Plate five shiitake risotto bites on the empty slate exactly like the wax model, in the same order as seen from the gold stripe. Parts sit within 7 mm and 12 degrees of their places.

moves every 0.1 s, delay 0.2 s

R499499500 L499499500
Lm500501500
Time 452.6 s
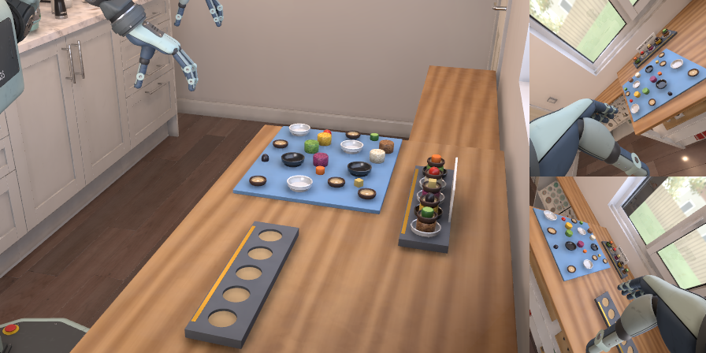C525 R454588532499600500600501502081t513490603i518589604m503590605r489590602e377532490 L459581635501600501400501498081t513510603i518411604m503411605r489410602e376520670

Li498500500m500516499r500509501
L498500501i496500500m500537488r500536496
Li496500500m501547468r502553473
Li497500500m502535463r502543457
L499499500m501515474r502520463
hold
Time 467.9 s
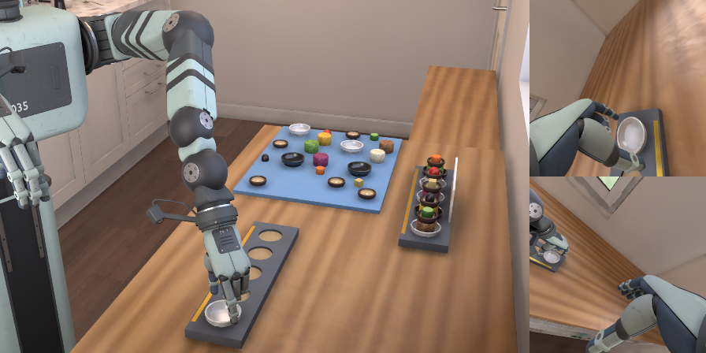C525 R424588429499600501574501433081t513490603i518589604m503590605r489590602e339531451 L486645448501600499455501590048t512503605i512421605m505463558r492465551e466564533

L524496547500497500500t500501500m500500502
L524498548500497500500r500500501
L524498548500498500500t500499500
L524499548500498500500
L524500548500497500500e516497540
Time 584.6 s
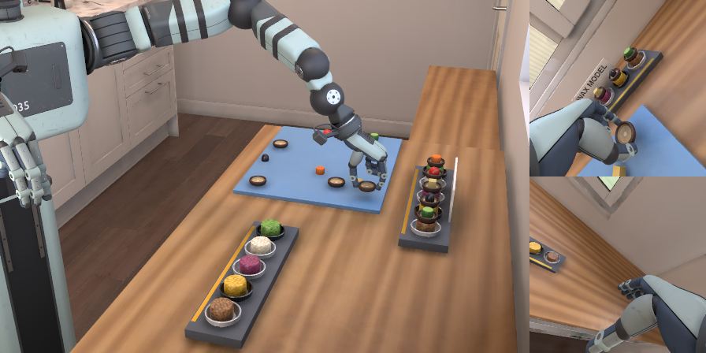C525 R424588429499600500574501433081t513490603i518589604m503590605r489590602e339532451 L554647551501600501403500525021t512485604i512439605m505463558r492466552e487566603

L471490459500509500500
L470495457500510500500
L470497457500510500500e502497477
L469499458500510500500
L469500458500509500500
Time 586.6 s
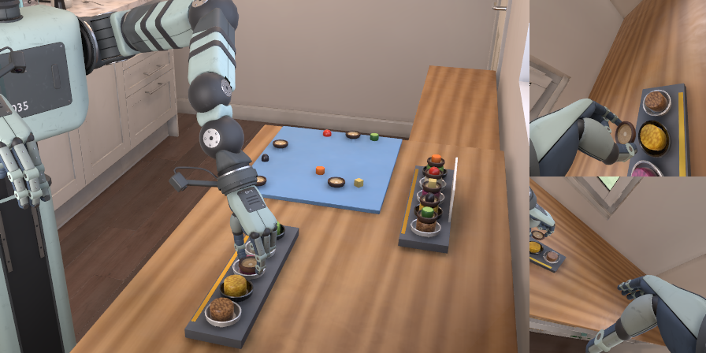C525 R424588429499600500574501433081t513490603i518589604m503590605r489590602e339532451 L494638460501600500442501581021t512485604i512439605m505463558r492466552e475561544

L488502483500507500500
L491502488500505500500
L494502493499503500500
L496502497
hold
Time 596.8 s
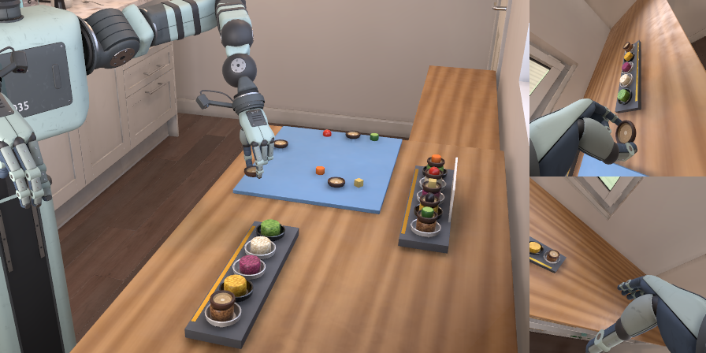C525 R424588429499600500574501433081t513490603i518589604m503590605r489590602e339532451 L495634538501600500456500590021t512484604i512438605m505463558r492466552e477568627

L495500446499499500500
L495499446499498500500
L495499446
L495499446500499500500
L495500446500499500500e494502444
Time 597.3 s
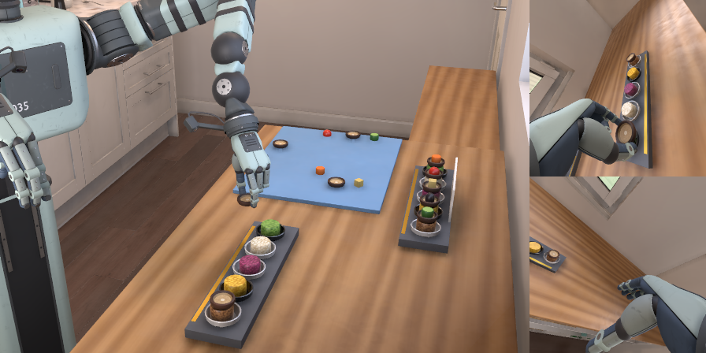C525 R424588429499600500574501433081t513490603i518589604m503590605r489590602e339532451 L493634511501600500454500589021t512484604i512438605m505463558r492466552e485553592

L496500447499498500500e492507447
L496502451e489509452
L496503457500499499500e487510457
L497505464500499499500
L498506471499498500500
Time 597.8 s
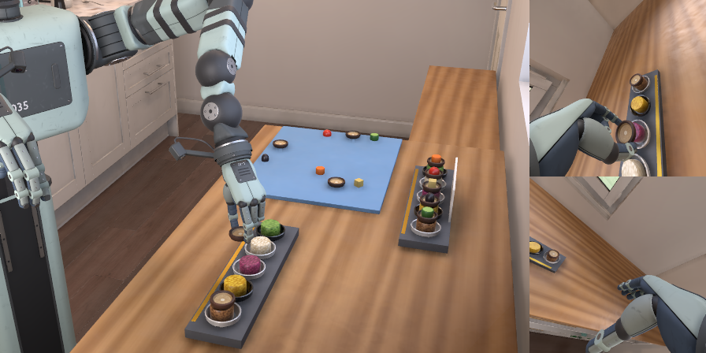C525 R424588429499600500574501433081t513490603i518589604m503590605r489590602e339532451 L491635478500600500451500587021t512484604i512438605m505463558r492466552e482554562

L498507479
L499507486
L500505493
L500504497
hold
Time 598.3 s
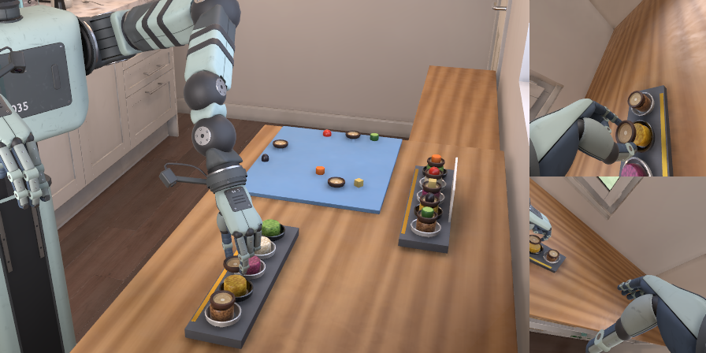C525 R424588429499600500574501433081t513490603i518589604m503590605r489590602e339532451 L490639463500600500449500586021t512484604i512438605m505463558r492466552e476559547

L500500501500499499500
hold
Lt502495499r500499499
hold
hold
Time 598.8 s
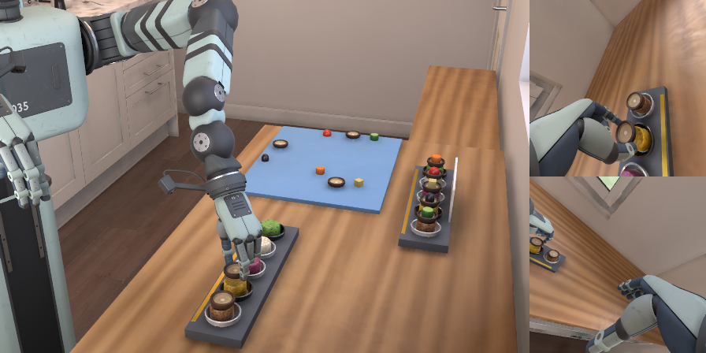C525 R424588429499600501574501433081t513490603i518589604m503590605r489590602e339532451 L490640462501600500449501586021t512484604i512438605m505463558r492466552e475560546

L500499503
hold
Lt499495500
L500500502
hold
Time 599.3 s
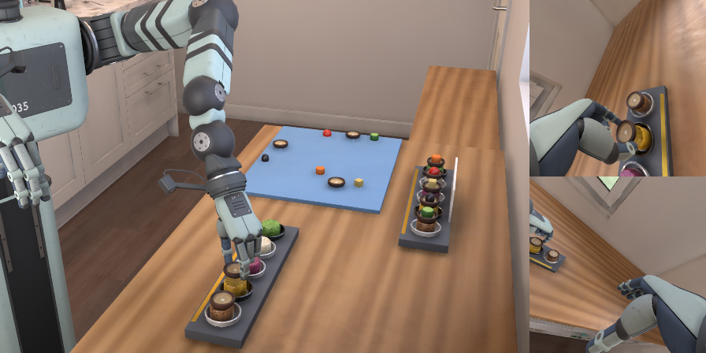C525 R424588429499600501574501433081t513490603i518589604m503590605r489590602e339532451 L490640462501600500449501586021t514484604i512438605m505463558r492465551e476560546

hold
hold
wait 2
L500503501
L500506501
L500506502
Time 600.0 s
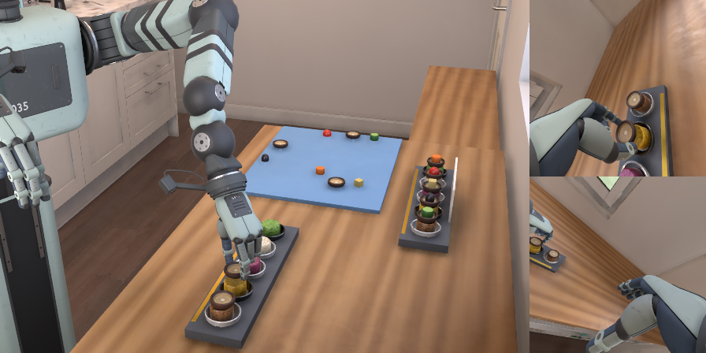C525 R424588429499600501574501433081t513490603i518589604m503590605r489590602e339532451 L490640462501600500449501586021t513484605i512438605m505463558r492465551e476560546

L500504502t500496499i500504499
L500502502t500499500i500501500
L499501502t500501500i500499500
hold
Lt500501500i500499500
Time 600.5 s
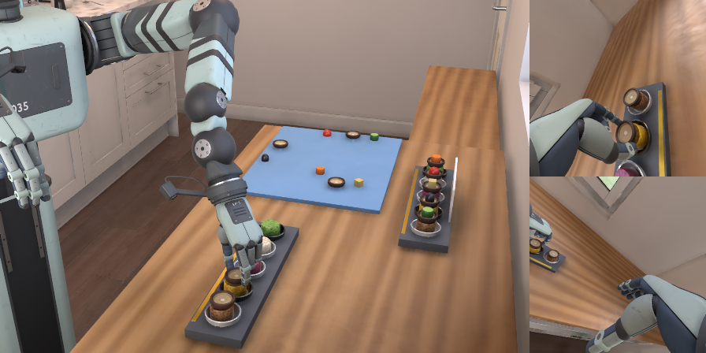C525 R424588429499600501574501433081t513490603i518589604m503590605r489590602e339532451 L490643462501600500449501586022t513485605i512437605m505463558r492465551e476561546

L500499501t500501500i500499500
Lt500503500i500497500
Lt500506500i500494500m500500501r500500501
Lt500505500m500500503r500501503
Lt500503500m500500504r500501503
L500498501r500501503
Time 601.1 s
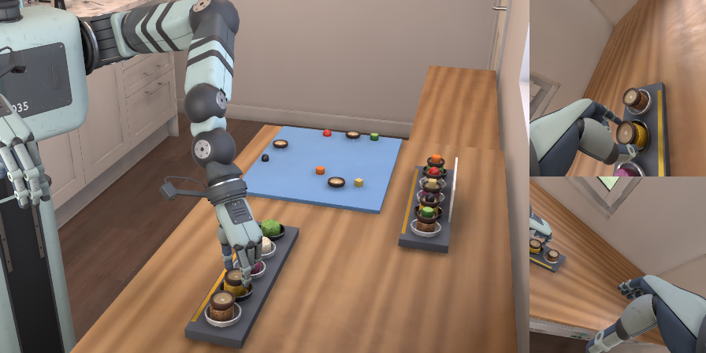C525 R424588429499600501574501433081t513490603i518589604m503590605r489590602e339532451 L490643462501600500449501586028t513488605i512433605m505463558r492465551e476562546

L500494501
L500488503m500500501
L503483509
L507481517500499500500t500502500i501498500
L514486529500498500500t500503500i501497500
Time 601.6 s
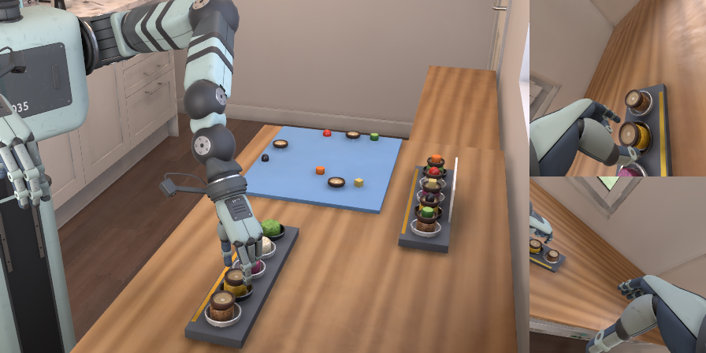C525 R424588429499600501574501433081t513490603i518589604m503590605r489590602e339532451 L490641463501600500449501586032t513491605i512430605m505464562r492466555e476560546

L520492541500498500500i500497500
L523496548500498501500e518497543
L523498549500498501500
L523499549500497500500
L523499548
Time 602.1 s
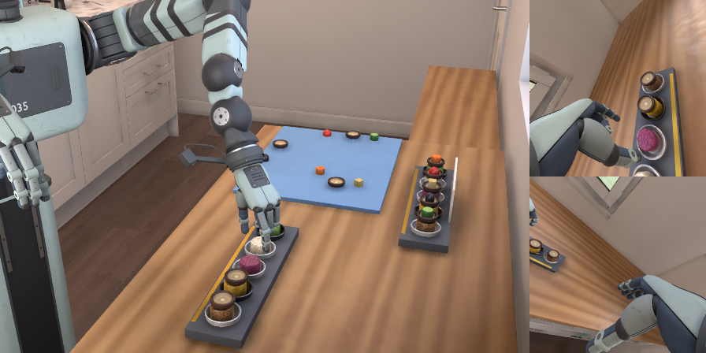C525 R424588429499600501574501433081t513490603i518589604m503590605r489590602e339532451 L498635479501600500446501584036t513494605i513427605m505464562r492466555e482554563

L523499548500498500500
L523499549500497500500
L523499549500497500500e502509544
L523500549500498500500
L523500549500498500500
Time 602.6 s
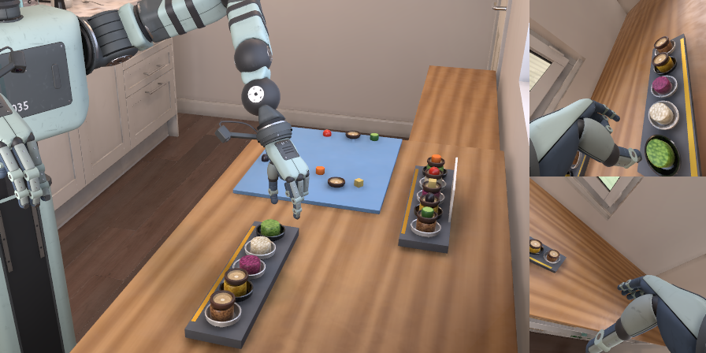C525 R424588429499600501574501433081t513490603i518589604m503590605r489590602e339532451 L511634506501600499442501582036t513494605i512427605m505464562r492466555e486554588

L522499548500497500500
L523499548501497500500
L523499547501498500500
L523500547500498500500
L523502548500497500500
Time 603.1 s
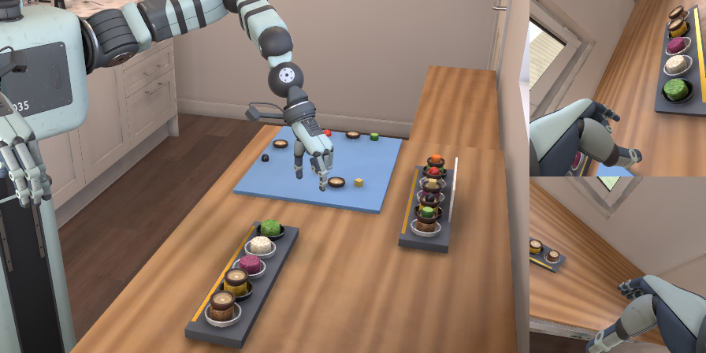C525 R424588429499600500574501433081t513490603i518589604m503590605r489590602e339532451 L524635533501600499438501579036t513494605i512427605m505464562r492466555e483560612

L520506544500497500500
L517510538501497499500
L514513530501497499500
L510515523500498500500
L506515515500498500500
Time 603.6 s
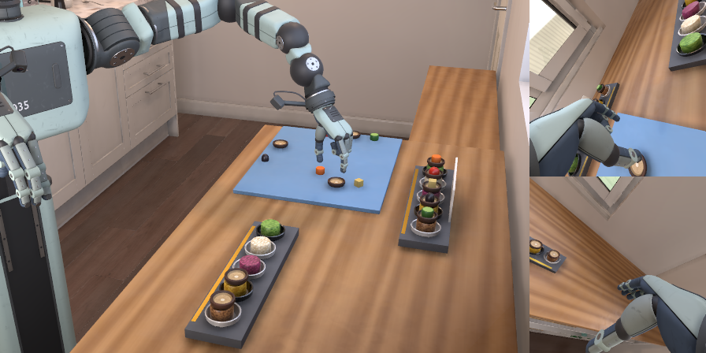C525 R424588429499600500574501433081t513490603i518589604m503590605r489590602e339532451 L536638557501600499435501576036t513494605i512427605m505464562r492466555e477569627

L503513509
L501508505
L500505503
hold
hold
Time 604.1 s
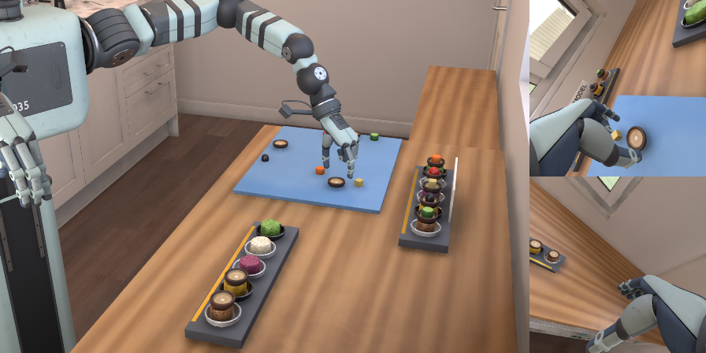C525 R424588429499600500574501433081t513490603i518589604m503590605r489590602e339532451 L540645564501600500433501574036t513494605i512427605m505464562r492466555e477572629

hold
hold
hold
L497498498
hold
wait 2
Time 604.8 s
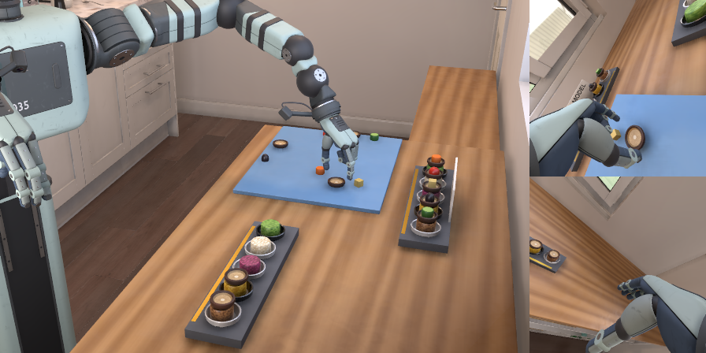C525 R424588429499600500574501433081t513490603i518589604m503590605r489590602e339532451 L539646564501600500433501574036t513494605i512427605m505464562r492466555e477572629

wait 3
L498504501t500498500i500503500
L498510502
L498512503t500496500i500504500m500500498r500500498
L499510502t500499500i500501500m500499500r500500501
L499507500t500497500i500504500m500500501r500500501
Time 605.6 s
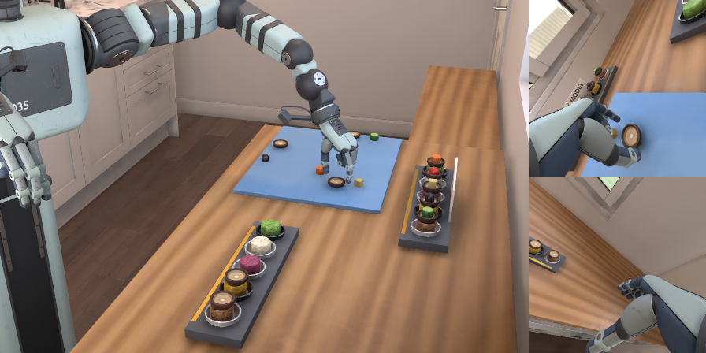C525 R424588429499600500574501433081t513490603i518589604m503590605r489590602e339532451 L539648565501600500433501574034t513493605i512429605m505464562r492466555e477573628

L498503499t500497500i500505500m500500501
L498501500t500496500i500505500
Lt500496500i500505500
Lt500496500i500506500
Lt500496500i500506500
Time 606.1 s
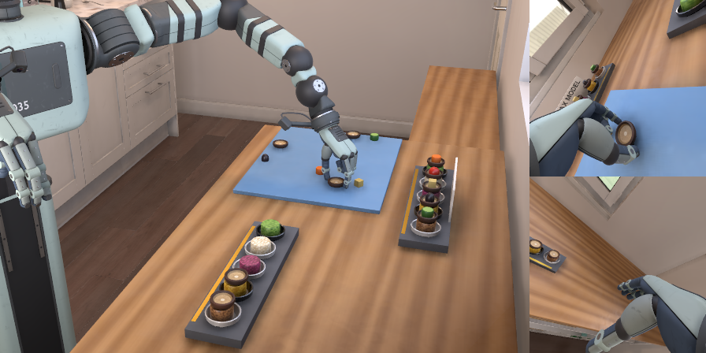C525 R424588429499600500574501433081t513490603i518589604m503590605r489590602e339532451 L539652565501600500433501574027t513488605i512435605m505463562r492466556e478573628

Lt500499500i500502500
Lt500496499i501504499m500500499r500500499
Lm500500497r500500498
Lt500494499i500506499r500500497
L498497500m500500497
L498491500m500500498r500500498
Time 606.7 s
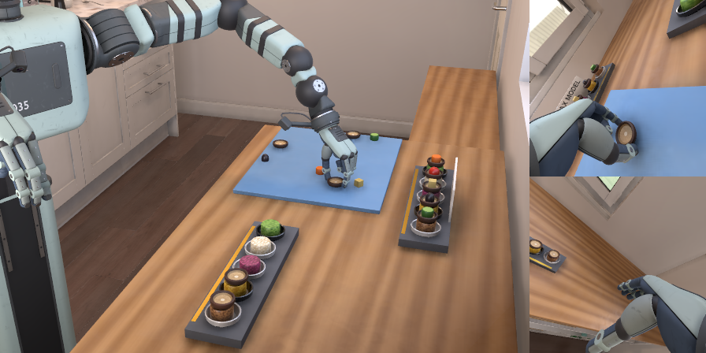C525 R424588429499600500574501433081t513490603i518589604m503590605r489590602e339532451 L539652565501600500433501574023t513487605i513439605m505463562r492466555e478573628

L499484500r500499498e498500503
L498475497e498500503
L494470492e498495502
L487469480500501500500
L481473466
